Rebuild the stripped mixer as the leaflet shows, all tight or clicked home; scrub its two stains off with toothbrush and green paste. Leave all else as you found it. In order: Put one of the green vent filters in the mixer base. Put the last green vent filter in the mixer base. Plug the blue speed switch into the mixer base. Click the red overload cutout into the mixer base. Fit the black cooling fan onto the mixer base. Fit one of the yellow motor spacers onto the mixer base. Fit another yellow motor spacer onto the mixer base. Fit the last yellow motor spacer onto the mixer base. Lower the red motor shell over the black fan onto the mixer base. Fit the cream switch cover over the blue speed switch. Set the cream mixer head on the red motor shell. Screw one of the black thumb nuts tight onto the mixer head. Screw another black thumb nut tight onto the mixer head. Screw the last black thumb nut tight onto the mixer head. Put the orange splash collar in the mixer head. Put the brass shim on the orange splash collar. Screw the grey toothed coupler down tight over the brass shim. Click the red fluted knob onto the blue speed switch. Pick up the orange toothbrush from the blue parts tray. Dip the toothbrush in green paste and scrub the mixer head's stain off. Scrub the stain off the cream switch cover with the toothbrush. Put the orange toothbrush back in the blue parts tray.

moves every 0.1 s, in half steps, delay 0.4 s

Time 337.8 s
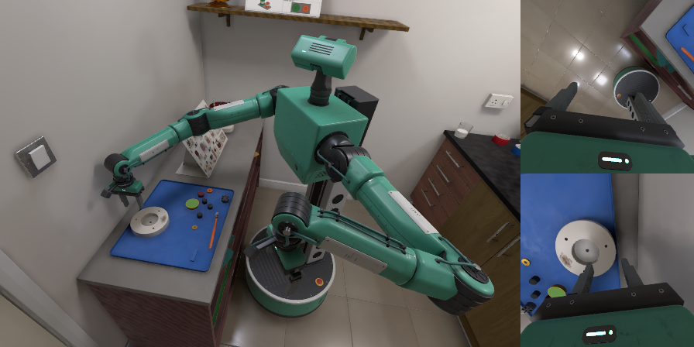C539 R378700432501600500401501510053e438637502 L522649336501600500463500593110e610618316

hold
hold
hold
R502498506
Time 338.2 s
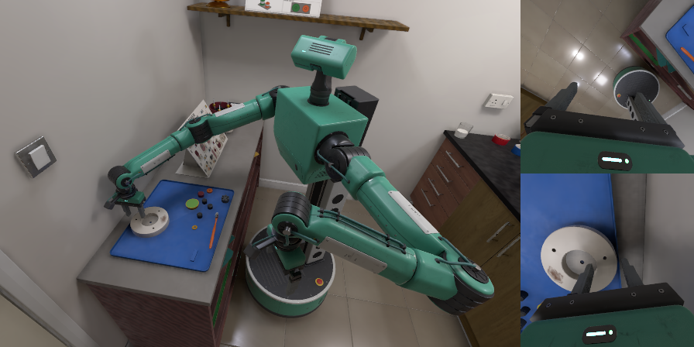C539 R378713430501600500401501511053e441641498 L522649336501600500463500593110e610618316

hold
hold
hold
R504514499499498503500
R504530495
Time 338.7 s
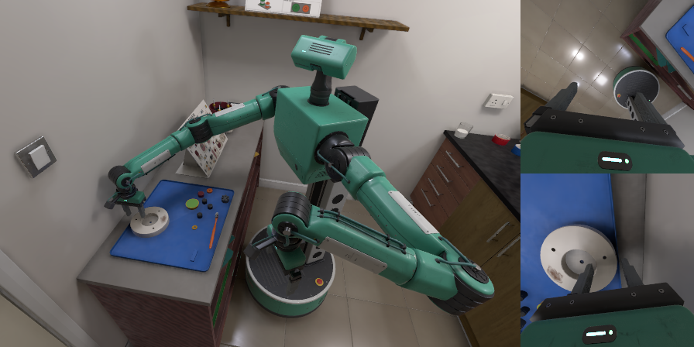C539 R377713431501600500401501511053e440641498 L522649336501600500463500593110e610618316

R505530497
R503518501
R502510503
hold
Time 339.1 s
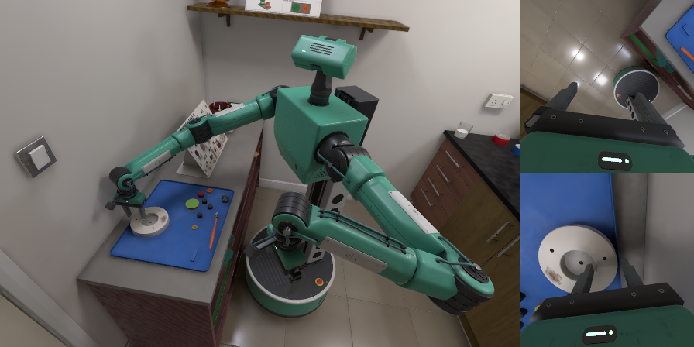C539 R378714431500600500401500511053e441642498 L522649336501600500463500593110e610618316

hold
hold
R502496503501500502460
R502496503501500502460
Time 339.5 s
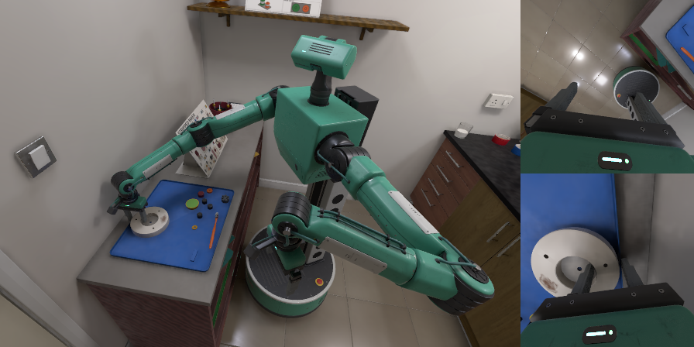C539 R378720430500600500401500511053e442644495 L522649336501600500463500593110e610618316

R502498503500500500460
R502498503498500501490
R502498503498500501490
R502498503500500500490
R503480501
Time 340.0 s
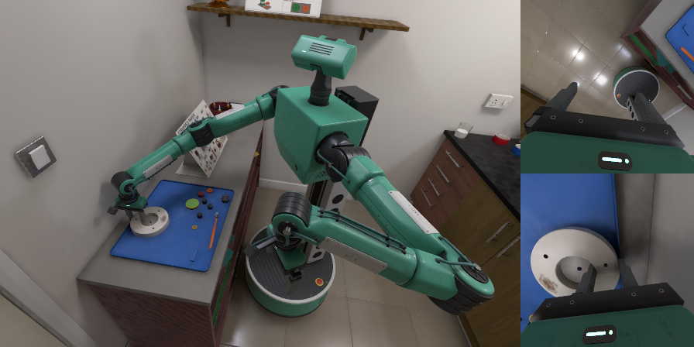C539 R378720430499600500401499510042e442644496 L522649336501600500463500593110e610618316

R502448503
R504414509499498498500
R506390520499496498500
R510378529500494500500e476460553
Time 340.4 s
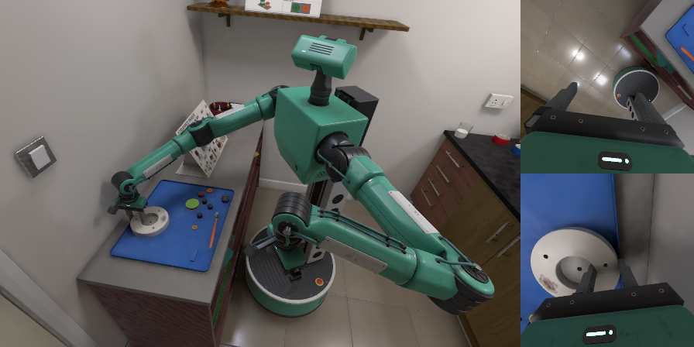C539 R378720430499600500401499511042e442644496 L522649336501600500463500593110e610618316

R512378538500494500500e479458558
R514382549499492498500
R519386560501488497500
R522394570501486497500
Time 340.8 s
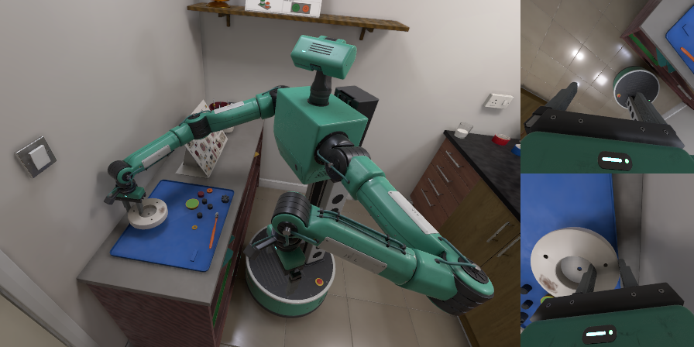C539 R378704431498600500400498509042e438638504 L522649336501600500463500593110e610618316

R524402581500484500500
R528410590499482498500
R530418596501480497500
R531428602501480497500
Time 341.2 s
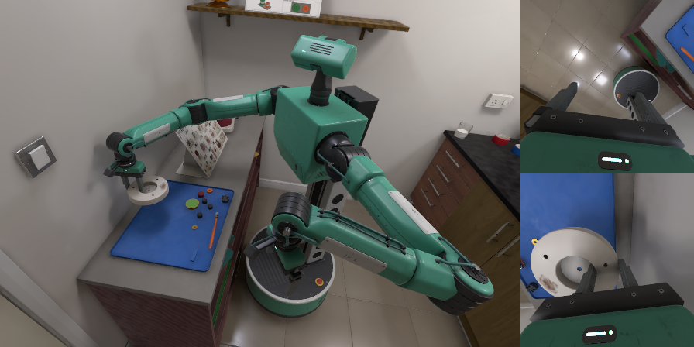C539 R381679441498600500400498502042e433628520 L522649336501600500463500593110e610618316

R532434607502480499500
R533442611502478499500e524468602
R535450614501476497500e530460603
R534458617501476497500
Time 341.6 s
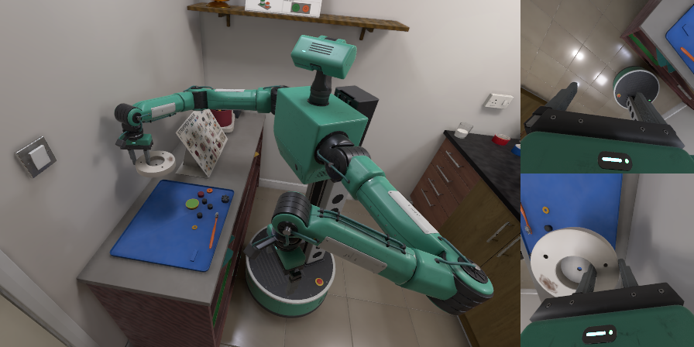C539 R387660459498600500401498489042e433621540 L522649336500600500463500593110e610618316

R536462619501476497500
R536468619501476497500
R537472620502476499500
R537478620502476499500
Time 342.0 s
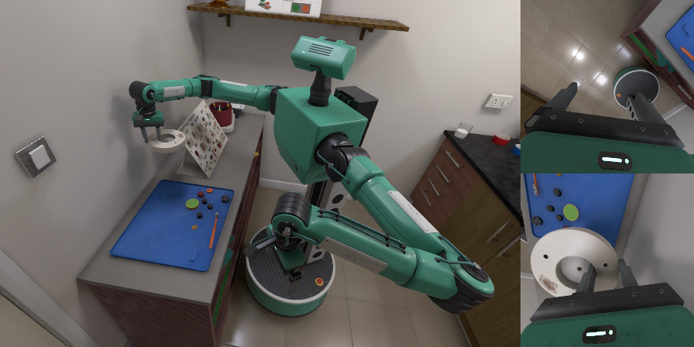C539 R394648483498600500404498473042e438614563 L522649336501600500463500593110e610618316

R538482622502476499500
R538486622501476497500
R538488622499474498500
R537492620500474500500
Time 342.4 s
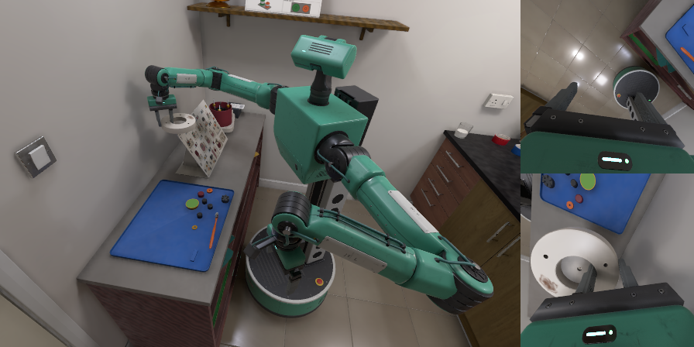C539 R401641508498600500410499456042e450612584 L522649336501600500463500593110e610618316

R538494619502476499500
R538498619502476499500
R538502619502476499500
R538502619502476499500
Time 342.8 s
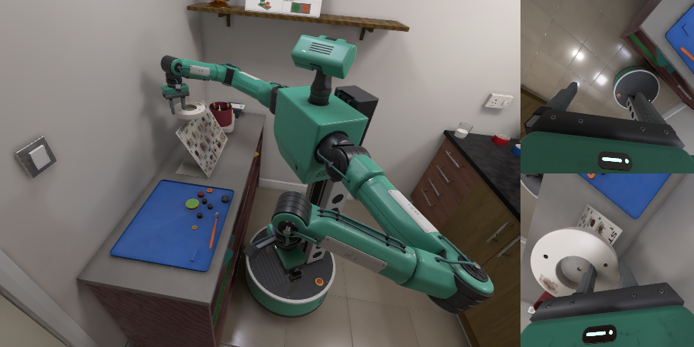C539 R409638534499600499420498440042e466612603 L522649336501600500463500593110e610618316

R537504618502476499500
R537508618502476499500
R537512618502476499500
R537514618502476499500e581500522
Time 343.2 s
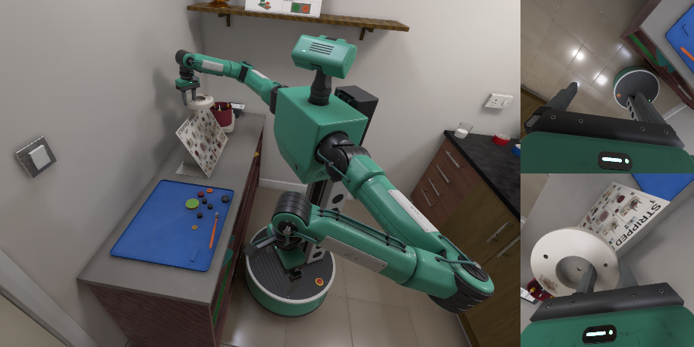C539 R417638561499600499433499426042e487612617 L522649336501600500463500593110e610617316

R537516618502476499500
R537518618502476499500
R537522618503476501500
R535526614503476501500
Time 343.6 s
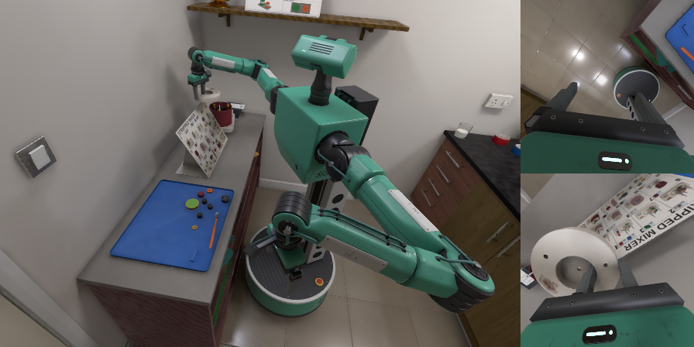C539 R425641586499600499448499415042e507611624 L522649336501600500463500593110e610617316

R536530612502476499500e548502503
R534536605502478499500
R530540593501482502500
R523542569501486502500
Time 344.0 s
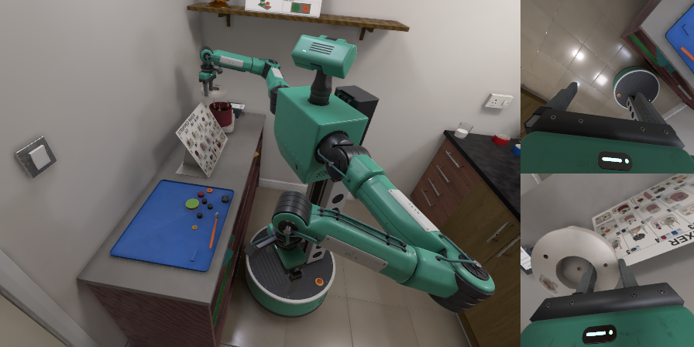C539 R432646612499600500464499407042e523610627 L522649336501600500463500593110e610617316

R514546539502492499500
R506550515502496499500e498508501
R502554503 Le504490502
R502542499
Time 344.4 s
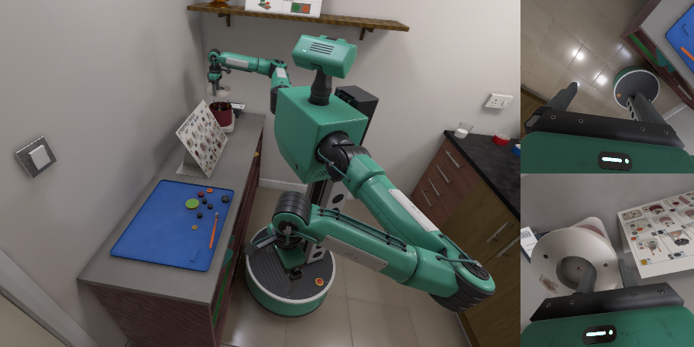C539 R439654636499600499480499402042e532609628 L522649336501600500463500593110e610617316

R503518498
R502500499
hold
hold
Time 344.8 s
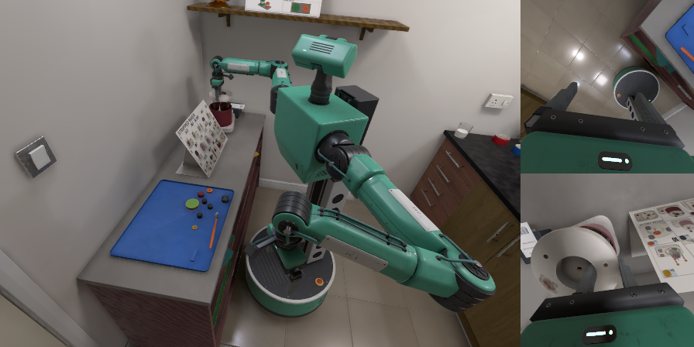C539 R441666641499600500484499401042e534611628 L522649336500600500463500593110e610616316

hold
R503496498
R502496496
R502494496
hold
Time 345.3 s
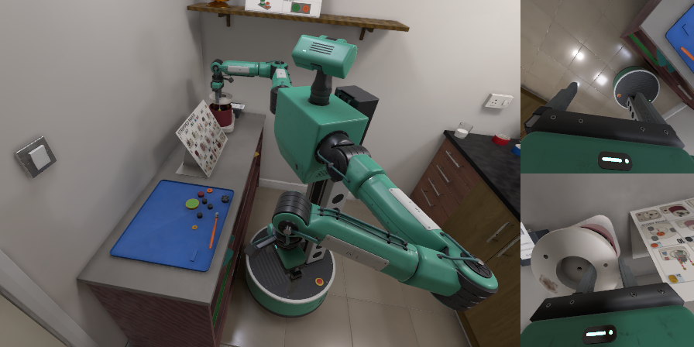C539 R441669641499600500484500401042e534611628 L522649336501600500463500593110e610615316

hold
hold
R502500499503500501500
R499502498
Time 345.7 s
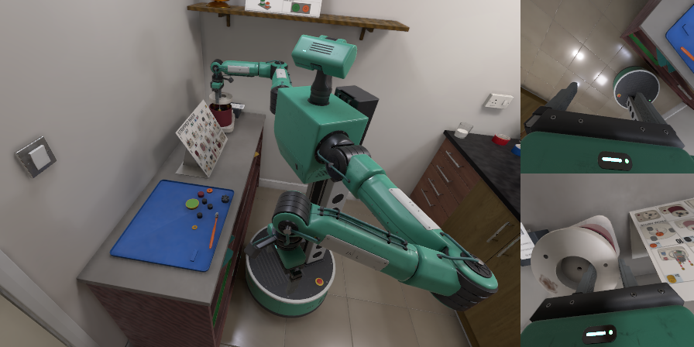C539 R441669641499600500484500401042e534611628 L522649336501600500463500593110e610616316

R498504497
R498506497
R499506498
R502506499
R502506499
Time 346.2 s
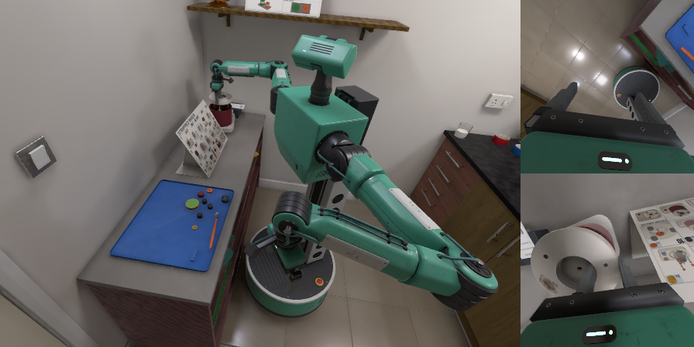C539 R440669640499600501484500401042e533611628 L522649336501600500463500593110e610616316

R502508499
R502506499
R502504499
hold
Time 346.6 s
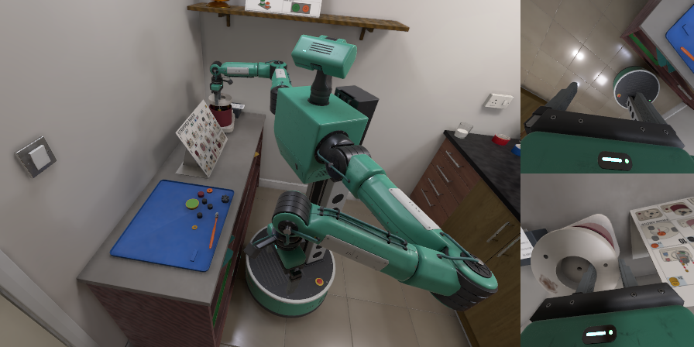C539 R440672640499600501484501401042e533611628 L522649336501600500463500593110e610616316

hold
hold
R502520499
R503540501
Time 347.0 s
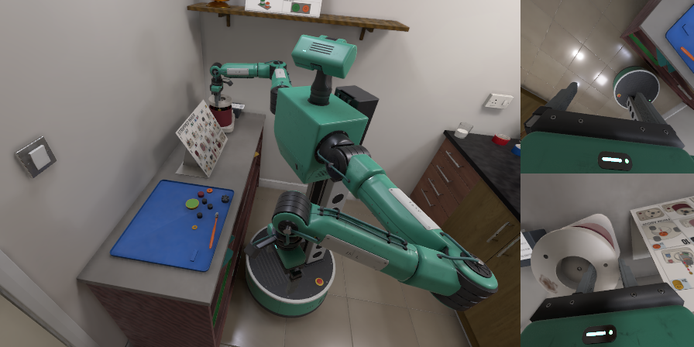C539 R440673640499600501484501401042e533611628 L522649336501600500463500593110e610615316

R502534499
R503518498
R503506498
hold
hold
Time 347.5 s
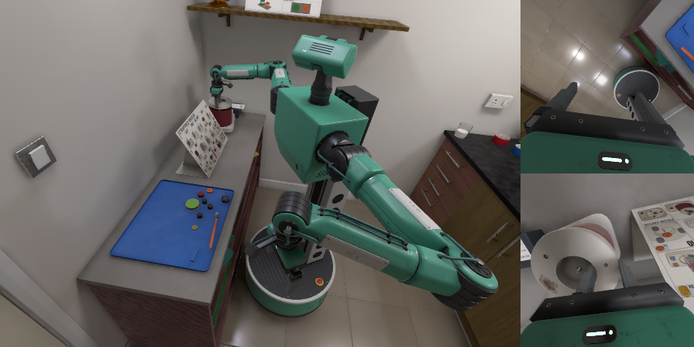C539 R440678640499600501484500401042e532611628 L522649336501600500463500593110e610615316

hold
R503498501500500500500
hold
hold
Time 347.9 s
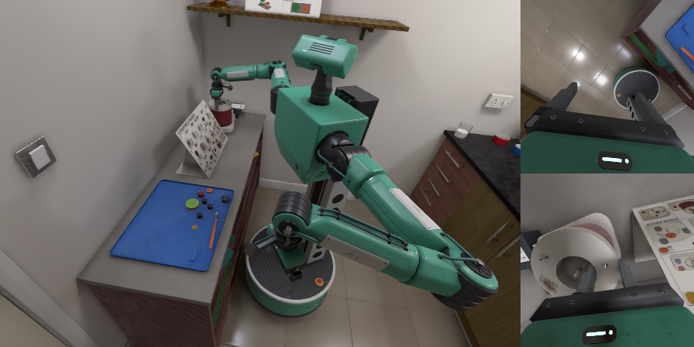C539 R440680640499600501483501401042e532611628 L522649336500600500463500593110e610615316

hold
R503496501
hold
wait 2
R502496499500500500510
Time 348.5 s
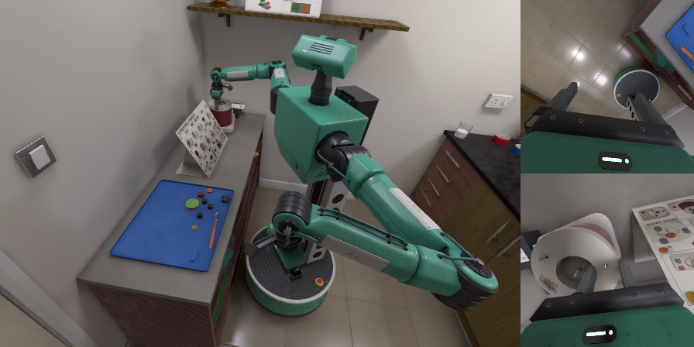C539 R439680640499600500483500401042e532611628 L522649336501600500463500593110e610615316

R502498499
hold
R503482498
R504456495502498499500
R505434479503490501500
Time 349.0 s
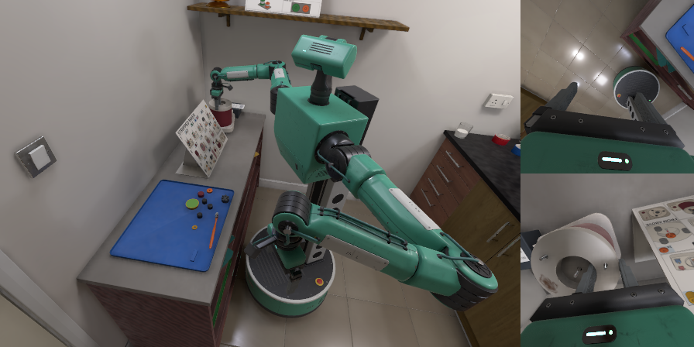C539 R439680640499600500483500401052e532611628 L522649336501600500463500593110e610616316

R504420456500480500500e507498500
R503422427500466500500e507502500
R502436401500454500500e500502500
R505454385500448500500e490500500
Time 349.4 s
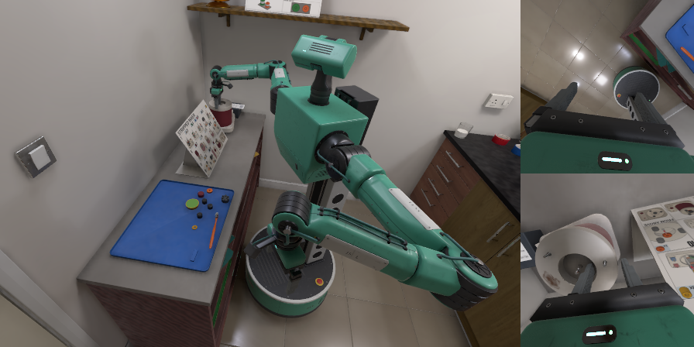C539 R440676640499600501484501401052e532610628 L522649336501600500463500593110e610616316

R505470377499446498500e486500500
R506482375499444498500e476500500
R504490376499444498500e463506499
R504496376499442498500e456508499
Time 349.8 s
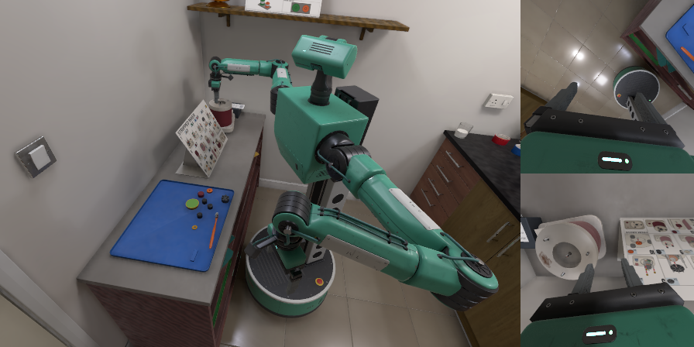C539 R440660625499600501508501400052e534610628 L522649336501600500463500593110e610615316

R505502373499442498500e447504497
R505506373497444499500e438504494
R505510373497444499500
R504512376500444500500
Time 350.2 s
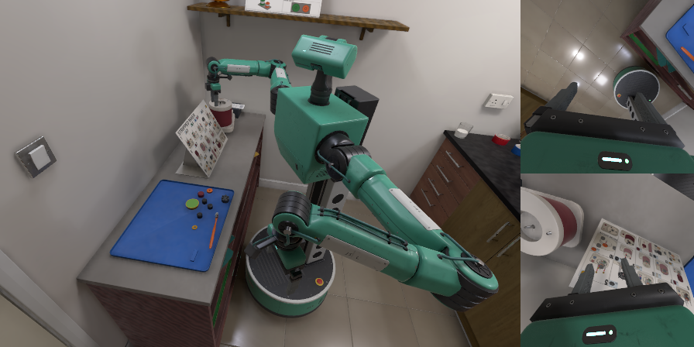C539 R441656598499600501547502412052e529610628 L522649336501600500463500593110e610615316

R504516376500444500500
R504520376497442499500
R505522377499444498500
R505524377500444500500
